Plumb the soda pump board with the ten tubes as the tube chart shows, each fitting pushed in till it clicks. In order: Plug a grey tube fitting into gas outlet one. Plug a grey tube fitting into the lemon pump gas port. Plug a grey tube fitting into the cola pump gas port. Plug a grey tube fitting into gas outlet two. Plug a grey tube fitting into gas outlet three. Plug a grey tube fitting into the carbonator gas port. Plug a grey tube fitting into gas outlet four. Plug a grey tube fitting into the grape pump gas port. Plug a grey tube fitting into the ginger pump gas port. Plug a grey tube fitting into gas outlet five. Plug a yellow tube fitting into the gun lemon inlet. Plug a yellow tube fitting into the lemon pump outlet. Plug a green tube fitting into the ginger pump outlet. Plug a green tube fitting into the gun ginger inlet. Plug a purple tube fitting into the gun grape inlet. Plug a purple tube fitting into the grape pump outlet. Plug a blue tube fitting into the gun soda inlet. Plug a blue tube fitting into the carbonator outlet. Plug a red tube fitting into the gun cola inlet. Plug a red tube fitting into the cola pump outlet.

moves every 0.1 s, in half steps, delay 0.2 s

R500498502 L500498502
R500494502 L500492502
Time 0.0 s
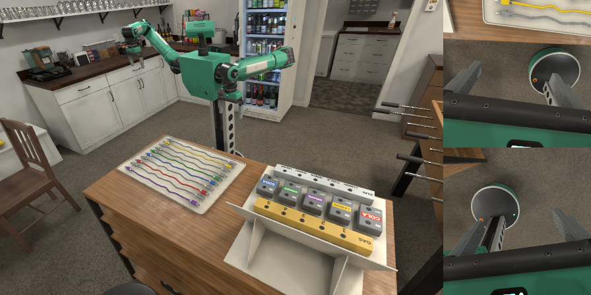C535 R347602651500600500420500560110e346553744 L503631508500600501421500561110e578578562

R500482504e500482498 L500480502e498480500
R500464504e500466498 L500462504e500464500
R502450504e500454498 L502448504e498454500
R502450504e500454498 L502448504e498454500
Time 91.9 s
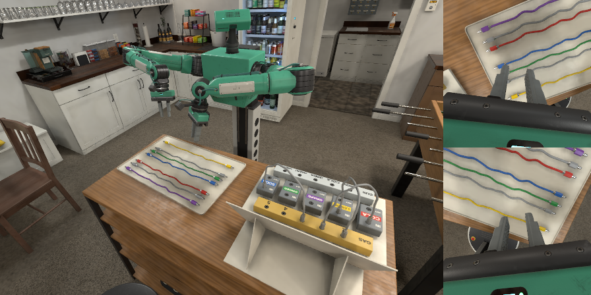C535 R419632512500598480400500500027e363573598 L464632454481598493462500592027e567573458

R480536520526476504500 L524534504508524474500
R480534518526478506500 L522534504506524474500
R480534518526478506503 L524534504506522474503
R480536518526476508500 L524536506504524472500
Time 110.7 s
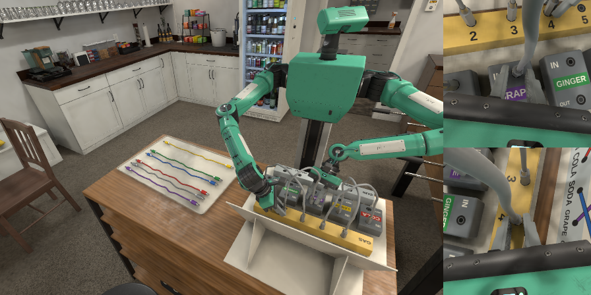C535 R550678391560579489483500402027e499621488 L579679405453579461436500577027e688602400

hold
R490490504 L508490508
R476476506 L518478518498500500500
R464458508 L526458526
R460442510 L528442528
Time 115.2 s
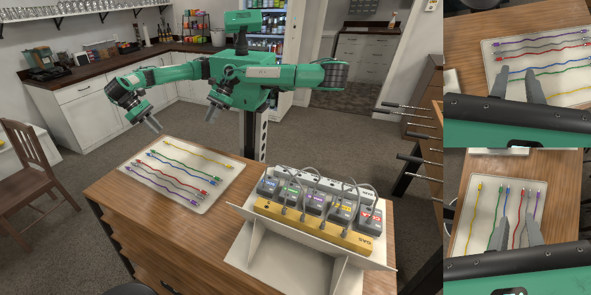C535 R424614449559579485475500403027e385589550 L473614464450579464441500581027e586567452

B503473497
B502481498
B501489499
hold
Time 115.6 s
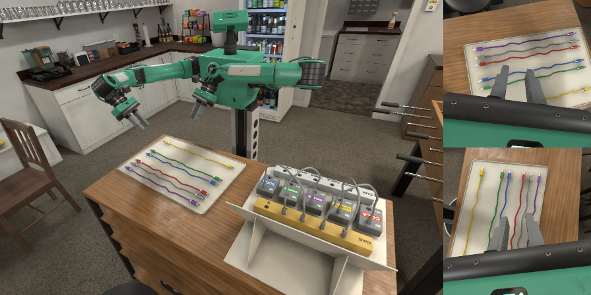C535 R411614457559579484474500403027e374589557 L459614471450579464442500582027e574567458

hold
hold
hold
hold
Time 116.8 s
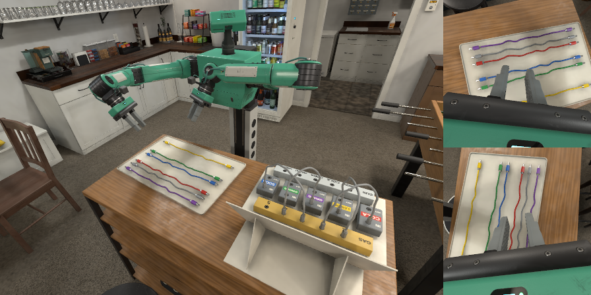C535 R407617458553583485472500404027e373588558 L459617470453583470447500585027e574569458

R464536512508506528500 L514536486512522474500
R464536514508506528500 L514536486512522474500
R464536516508506528500e504486498 L514536486512522474500
R464534516510506528500 L514536482510522472500
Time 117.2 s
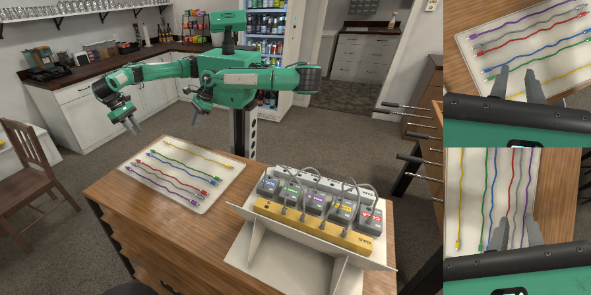C535 R399625459535593489468500405027e373586559 L462625467465593486461500592027e572572456

R466534516510506528503 L514536482508522472503
R468536518510506528500 L512536480506522472500e458502494
R466538520510506526500 L512538478506522472500
R466536522510506526500 L510536478504522470500
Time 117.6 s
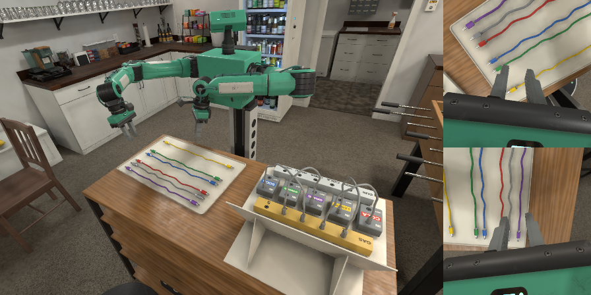C535 R392633462515599495464500407030e374584559 L465633463483599497477499597030e566574455

R468536524510506528500 L510536476502522470500
R470536524510506528500 L508536474502522472500
R472538526512506526500e510500488 L508538474502522472500
R472538526512506526500e512498486 L508538472500522470500
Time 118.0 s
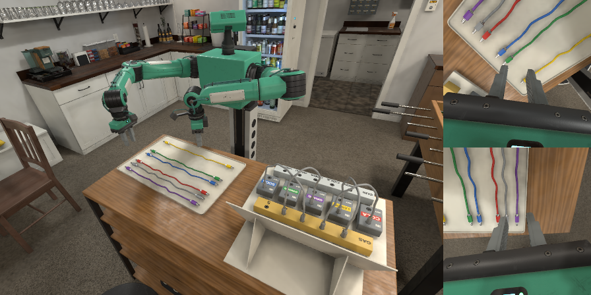C535 R385642466495600502460500408030e374584558 L467641457505600501493500600030e556576454

R472536526512506526500 L506538470496522470500
R474538528512506526500 L504538470496522472500
R476540528512504526500 L504538470496522472500
R478540530512504526500 L504540468494520472500
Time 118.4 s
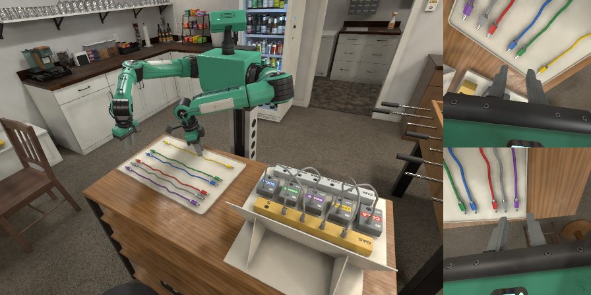C535 R379650471477597511456500410030e375584557 L468650451526597498510500600030e544578454

R478540530514506526500 L502540466492522472500
R480542532514506526500 L500542466492522472500e430518510
R482542532514506526500 L498542466492522472500
R484544532514506526500e522522474 L496540464490522472500
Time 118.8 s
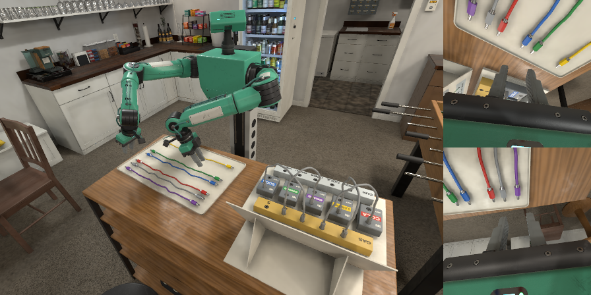C535 R374659477460589522452500412030e377586554 L468659443544589489525500597030e532582455

R484544532514506526500e522524476 L496542464488522472500
R486544532514506526500e524532472 L494546464488522474500
R488546532514506524500e524540472 L492546464488522474500
R492544528514506522500e526540474 L490544468486522478500
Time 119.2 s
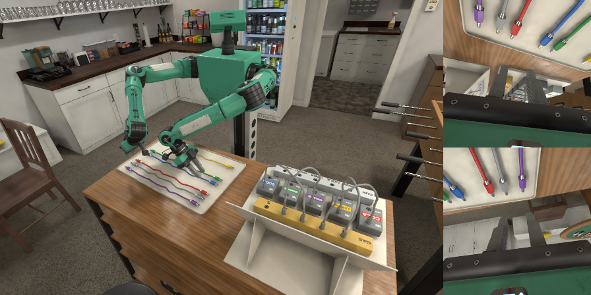C535 R370669484445577533448500414030e381591550 L467669435558577475540500591030e518587458

R494540526512506520500e526536476 L490538472488520482500
R498530520508504514500e520534480 L492530478490514486500
R500522516506502510500 L494522486492510490500
R500510508 L496510494
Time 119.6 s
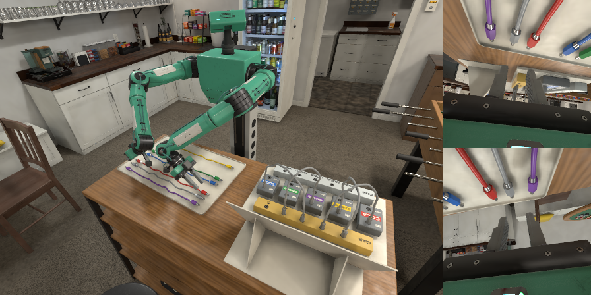C535 R368679489436565542445500417030e385598545 L465678428565565460553499585030e508595462

R502502504
hold
hold
hold
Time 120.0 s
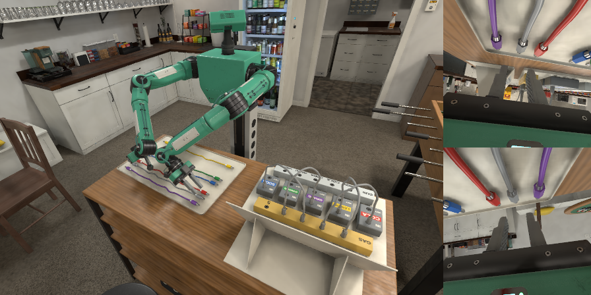C535 R368681490435562544444500417030e385599545 L464680427565562456556500583030e507596463

hold
L502498502
R502498500 L504498500
hold
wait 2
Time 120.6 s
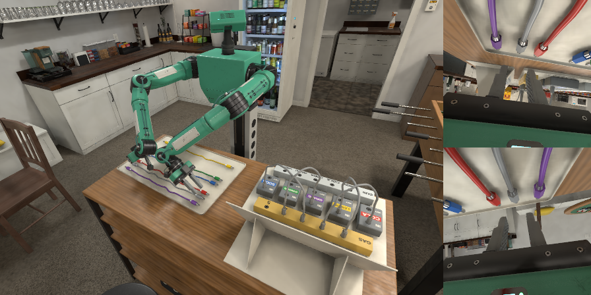C535 R368681490435562544444500417030e386599545 L464680426565562456556500583030e507596463

R500508502502500500497 L500508504500500498497
R500518502 L498520504
R500530502500498502496 L498532502500500500496
R498532500 L498536500
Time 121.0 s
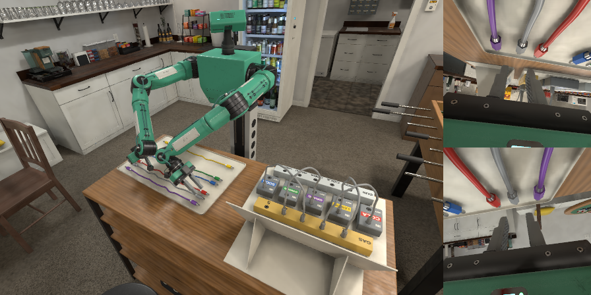C535 R368683490435561544444501417027e386601544 L464683427566561456556500583027e506598463

R502532502 L500532502
R502524502 L500524504
R502516504 L502516502
R502508502 L502510502
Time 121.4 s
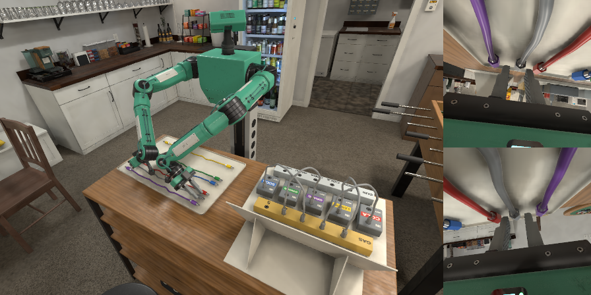C535 R368690490434561544445500417024e387606543 L463690426566562456556500583024e504603464

hold
hold
hold
R500502504500500498476 L500498502500500500476
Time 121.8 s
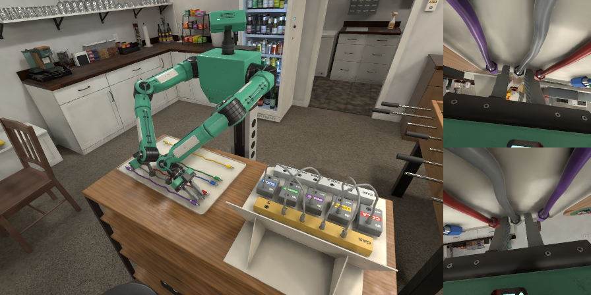C535 R368691490434561544445500417024e388607543 L463691427565562456556500583024e504605464

hold
hold
hold
hold
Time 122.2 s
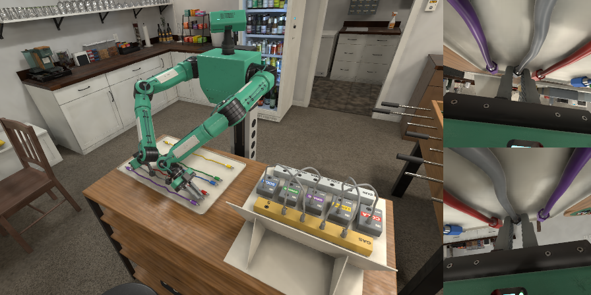C535 R368691490434561544445500416014e388607543 L463691427566562456556500583014e504605464

hold
R500478494496498494500 L504474512502496504500e504482496
R498452482492498488500 L508450522506492510500e524456486
R500428470488496482500 L514428536510486520500e548440476
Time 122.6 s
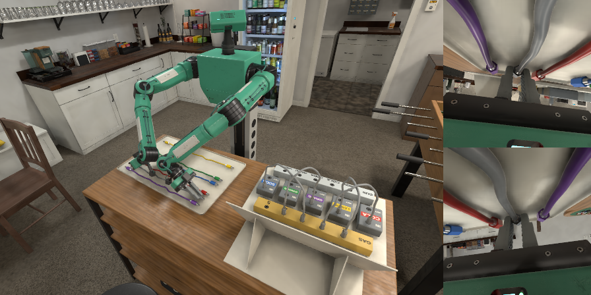C535 R368690489435562543445500416014e387606544 L464690427565562457555500584014e505603464

R504422466486494476500 L520422548514480526500e568440472
R508422462484494472500e484452516 L522422552516478528500e572444474
R508426460484494472500e488460512 L520428552516478528500
R512432458484494472500e492466512 L516434550514478530500
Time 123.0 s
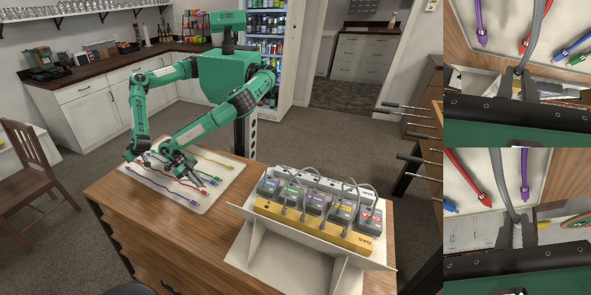C535 R368675482444576534449500414014e382595548 L467674436558576471544501590014e518589458

R514438460484494472500 L514438548512478530500
R516440462484494472500 L512440550510478530500
R520442464484492472500 L510442552510480530500
R526444464484492472500 L504442550508480530500
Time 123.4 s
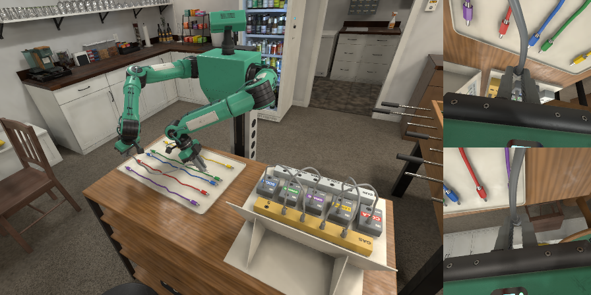C535 R371661473460589522453501412014e380588551 L470661446544589486530501595014e535581454

R530444462486494472500 L498444548508478532500
R536448464486494472500 L492448546506478532500
R542450466486494472500 L488450544506480532500e546484502
R544452468486494472500 L482450542504480532500e540482504
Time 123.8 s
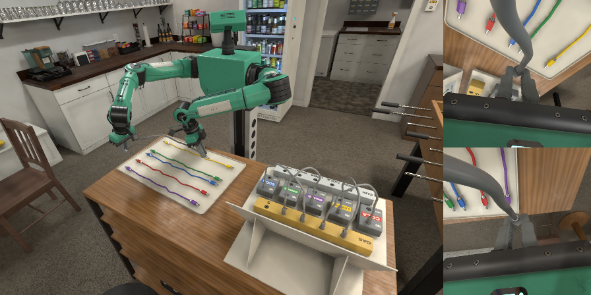C535 R377650464479597510457500410014e379585552 L471650456524597496515501599014e549578453

R548452472488494472500 L478450542502478532500e538492502
R552452476488492470500 L476450538500480530500e534496502
R554452478488492470500 L474452534500480530500e528492504
R554454482488494470500 L472454530500480532500
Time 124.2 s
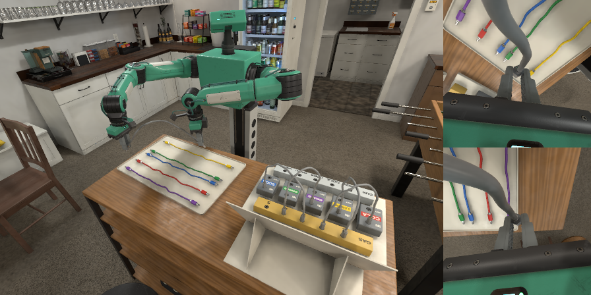C535 R387639457499600501462500407014e380584551 L467639464501600499500501600014e558574454

R556454484488494470500e508498490 L470452526498480532500
R560454488488494470500 L468454522496480532500
R562454492490494470500 L466454520494480532500
R560456498490494470500 L466454516492480530500
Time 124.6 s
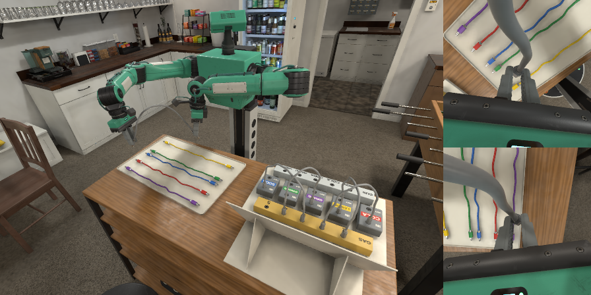C535 R399630453521598492466500406014e381584551 L460630469479598497485500599014e564572455

R560456500490494470500 L464454510492480530500
R562454504490494470500 L464454506490480530500
R562456508492492470500 L466456504490480530500
R556460512492492472500 L470460500490482526500
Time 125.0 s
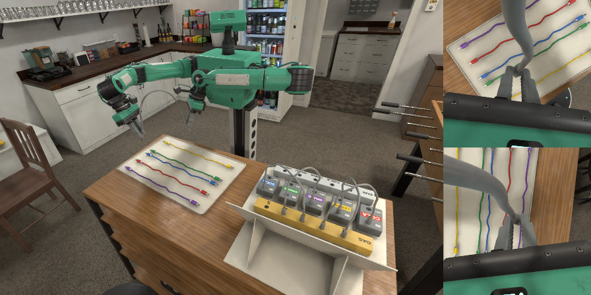C535 R412620452542590487471500404014e379586552 L453621471459590486470501595014e566570456

R548466514494494476500e494512504 L474466498490484522500e496488502
R536472512494496480500e496508502 L480472498492488518500e494490502
R524480510496498486500 L486480498494492512500e496496500
R512490506 L494490500496496506500e496500500
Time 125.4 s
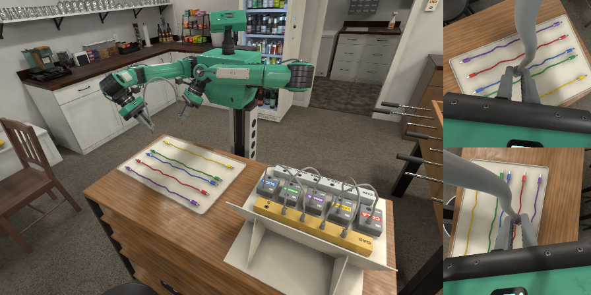C535 R422613454557581485475500403014e377588553 L447614470446581475458500591014e566568457

hold
hold
hold
hold
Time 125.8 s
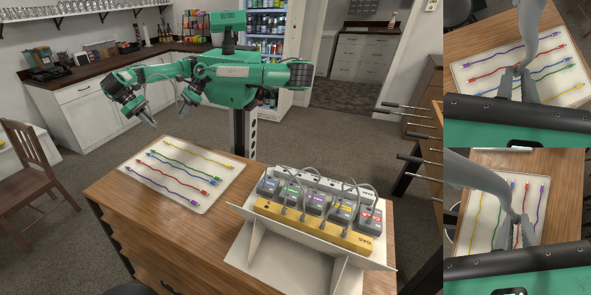C535 R424612454560579485475500403014e377589554 L446612470445579473457500590014e566567457

hold
hold
R502500506 L500498504
hold
R500498504
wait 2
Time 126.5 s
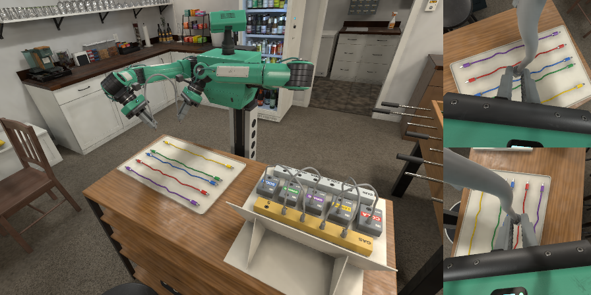C535 R424612455560579485475500403014e377589554 L446612470445579473457500590014e566567457

L500498502 B500502500
B499508501
B498517501
B497526502
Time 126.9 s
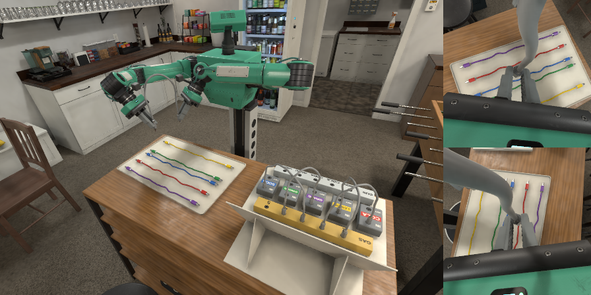C535 R424612455560579485475500403014e378589553 L447612470445579473457501590014e567567456

B496535503
B495543504
B495551505
B494556505
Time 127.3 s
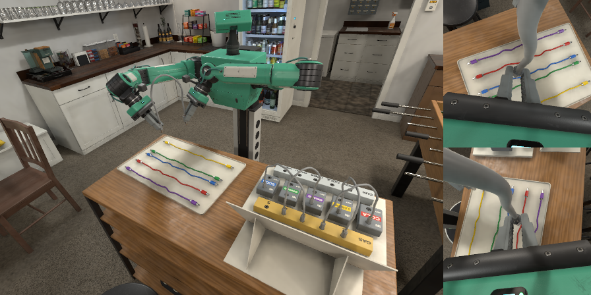C535 R436612448560579485476500403014e391589546 L458612464445579473456501590014e581567450

B493561506
L502498502 B492566506
B492569506
B492571507
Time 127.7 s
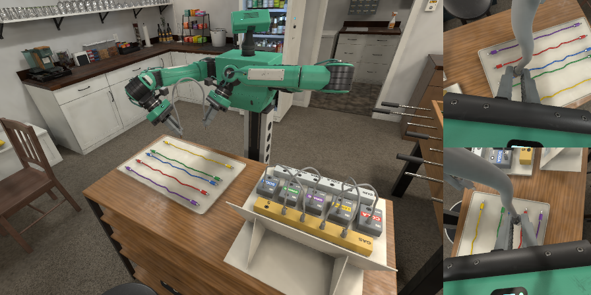C535 R460612436560579486478500403014e415589532 L482613452446579472455501589014e606567440

B492571507
B492570507
B492568506
B493565506
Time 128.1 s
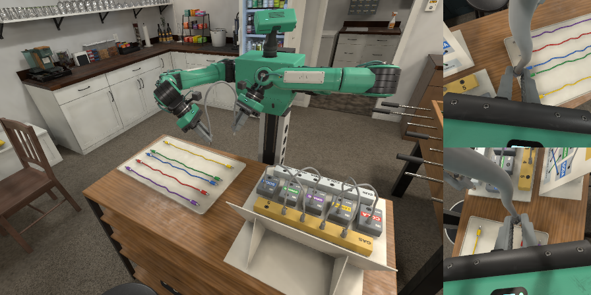C535 R490612420560579487479500402014e443589516 L513612437446579471453500588014e636567427

B493560505
B494555505
B495549505
B496541504
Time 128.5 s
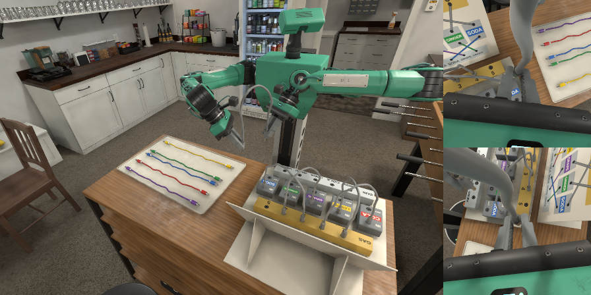C535 R518612408560579488481500402014e467589503 L540612424446579470452500587014e661567417

B496533503
B497525502
B498516502
hold
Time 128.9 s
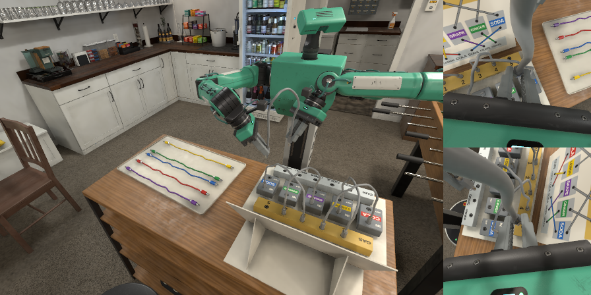C535 R535612400560579489482500402014e481589495 L556613417447579470451500587014e676567412

hold
hold
hold
hold
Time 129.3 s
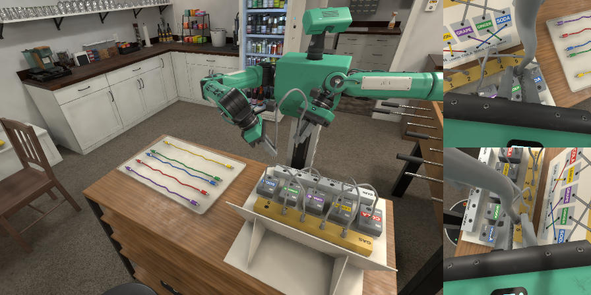C535 R537612399561579489482500402014e483589494 L558612416447579469450500587014e678567411

hold
hold
hold
hold
